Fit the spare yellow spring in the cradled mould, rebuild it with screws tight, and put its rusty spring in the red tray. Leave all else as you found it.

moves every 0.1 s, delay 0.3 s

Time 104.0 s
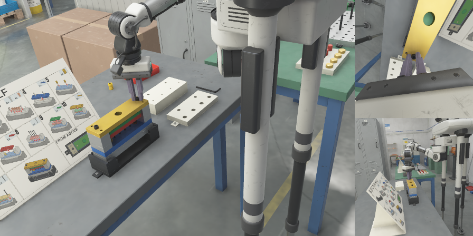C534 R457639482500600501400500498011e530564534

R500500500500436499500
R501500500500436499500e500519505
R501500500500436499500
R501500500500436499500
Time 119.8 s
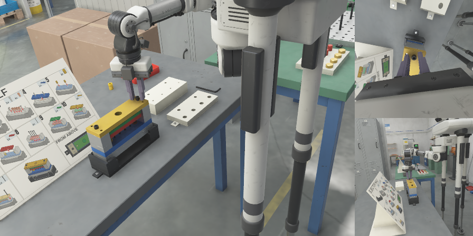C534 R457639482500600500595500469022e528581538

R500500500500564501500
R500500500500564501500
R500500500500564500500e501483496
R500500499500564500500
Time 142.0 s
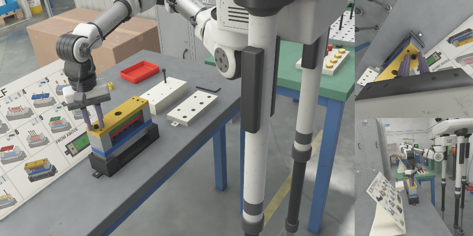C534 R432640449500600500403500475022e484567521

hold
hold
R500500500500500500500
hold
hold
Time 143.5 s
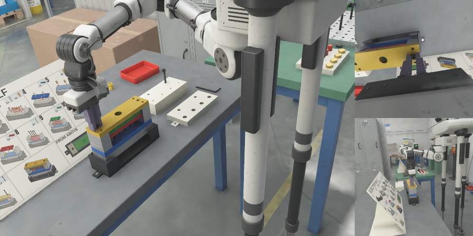C534 R432640449500600500454500411012e483574523

R501499501500436500500
R500499501500436500500e499515502
R500499501500436499500
R500499501500436499500
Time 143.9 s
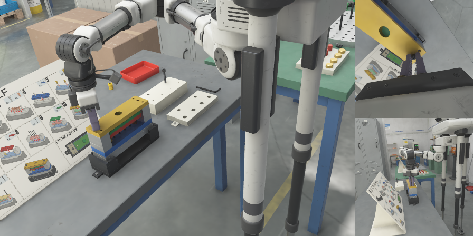C534 R432640449500600500541500409012e482578524

R500499501500436500500
R500500501500436500500
R500500501500436500500
R500500501500436500500
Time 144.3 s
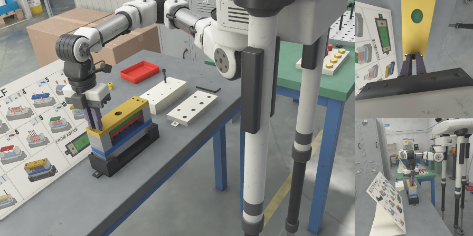C534 R432640449500600500594500465012e482584524

R500500501500436500500
R500499501500437500500e499510500
R500499501500437500500
R500500501500437500500
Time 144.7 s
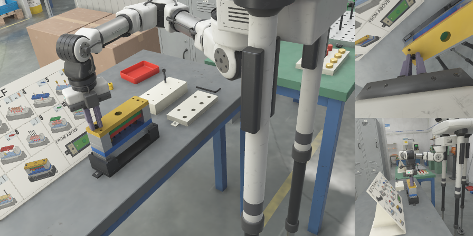C534 R432640449500600500580500560012e481587524

R500500501500440500500
R500500501500448500510
R500500501500467500500
hold
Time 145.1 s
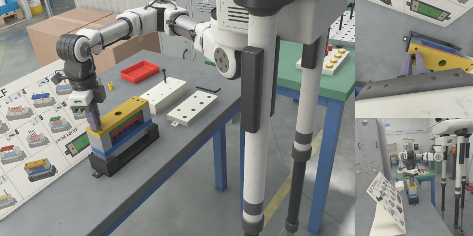C534 R432639449500600500514500599012e481591524

R500500500
R500500500500504499500
R500500500500520499500
R500500500500540500500e501498501
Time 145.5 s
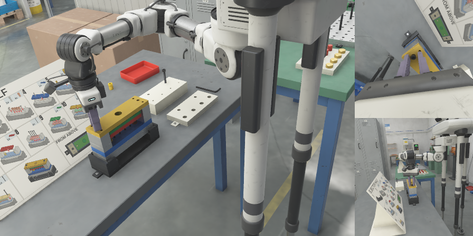C534 R432639449500600500455500589022e481592524

R500500500500555501500
R500500500500561500500
R500500500500563500500
R500500499500564500500
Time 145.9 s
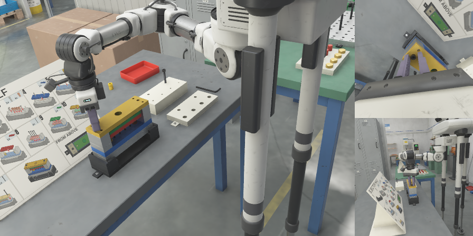C534 R432639449501600500472500596022e481591524

R500500500500564500500e500495499
R500500500500564500500
R500500500500564500500
R500500500500564500500
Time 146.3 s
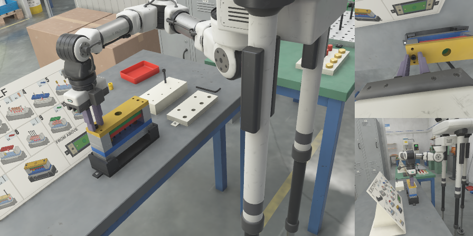C534 R432639449500600500563500578022e481588524

R500500500500564500500
R500500500500564500500
R500500500500564500500
R500500500500564500500e501492499
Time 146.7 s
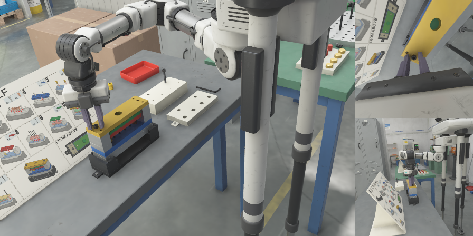C534 R432639449500600500600500500022e482585524

R500500500501564500500
R500500500501564500500
R500499499500564500500
R500500500500564501500
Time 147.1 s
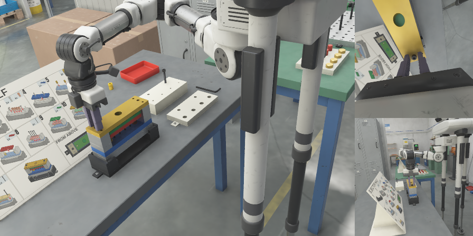C534 R432640449500600500562500422022e482580524

R500500500500564500500
R500500500500564500500e502488498
R500500500500564500500
R500500500500563500478
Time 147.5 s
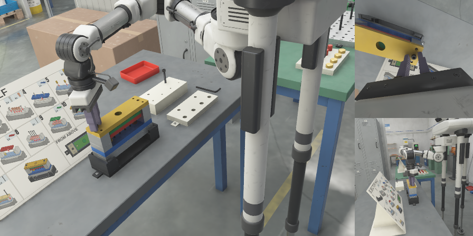C534 R432639449500600500477500403022e483575523

R500500500500559500500
R500500500500552500500
R501500500500532500500
R500500500500513500500
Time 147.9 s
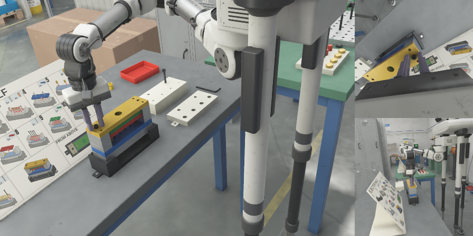C534 R432640449500600500410500456022e484569522

hold
hold
hold
hold
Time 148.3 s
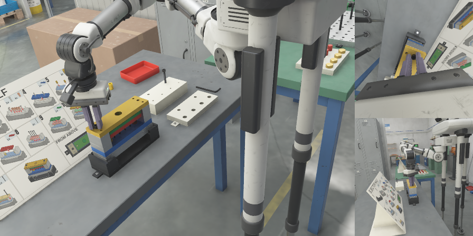C534 R432640449500600500400500504012e485565521

R500500500500480500500e498509502
R500500500500458500500
R500500500500444500500
R500499500500439500500
R500499500500437500500
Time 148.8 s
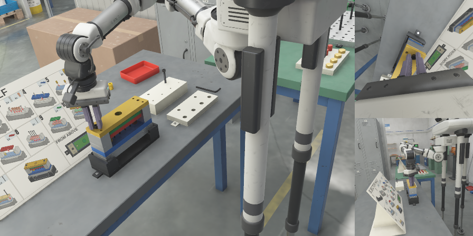C534 R432640449500600500400500495012e484566521

R500499500500436500500
R500500500500436500500e497516502
R500500500500436500500
R500500501500436500500
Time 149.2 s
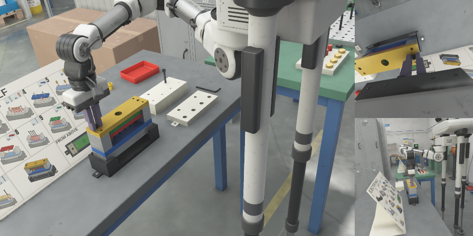C534 R432639449500600500445500417012e484572523

R500500501500436500500
R500500501500436500500
R500500501500436500500e498514501
R500500501500436500500
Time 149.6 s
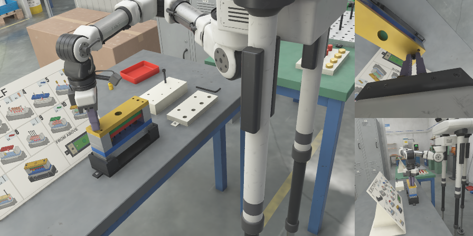C534 R432639449500600500531500405012e483578524

R500500501500436500500
R500500501500436500500
R500500501500436500500
R500500501500436500500
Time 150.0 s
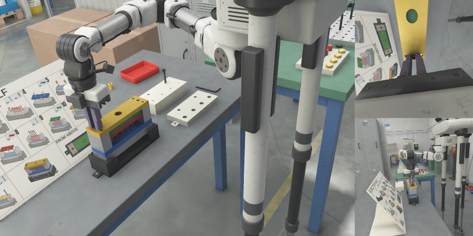C534 R432639449500600500594500465012e482583524

R500500501500436500500e498511499
R500500501500436500500
R500500501500436500500
R500500501500436500500
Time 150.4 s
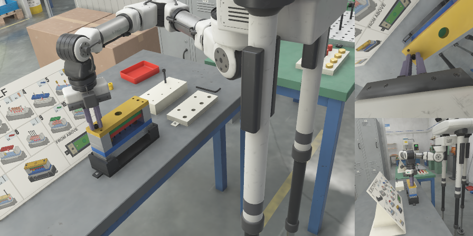C534 R432639449500600500586500551012e482586524

R500500501500437500500
R500500501500441500500
R500500501500448500510e498507498
R500500501500467500509
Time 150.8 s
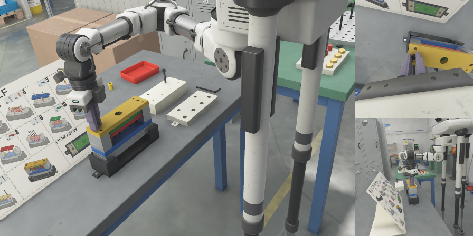C534 R432639449500600500514500599012e481590524

hold
hold
R500500500500504500500
R500500499500521500500
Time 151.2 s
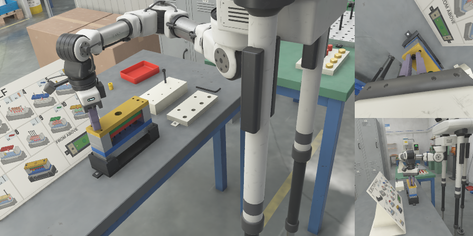C534 R432639449500600500455500589020e481593524

R500500500500540500500
R500500500500554500500
R500500500500560500500
R500500500500563500500e500493499
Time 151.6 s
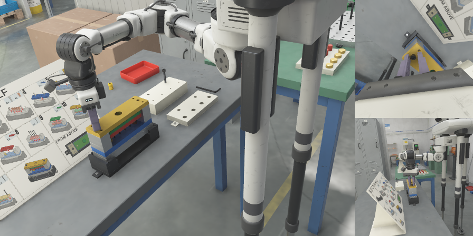C534 R432639449500600500472500596021e481592524

R500500500500564500500
R500500500500564500500
R500500500500564500500e501493500
R500500500500564500500
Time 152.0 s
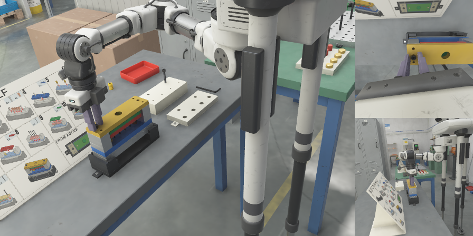C534 R432639449500600500543500590021e481589524

R500500500500564500500
R500500500500564500500
R500500499500564500500
R500500500500564500500e501491499
